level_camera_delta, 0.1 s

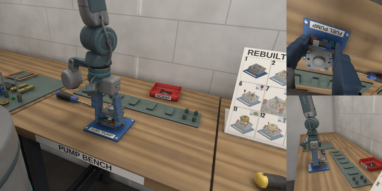R -115 339 523, -1 100 1, -92 -1 39, 59. Base. Camera 372, 3 43 90, 100 -7 0

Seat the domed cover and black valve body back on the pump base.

R503499499499500499490 B500500500
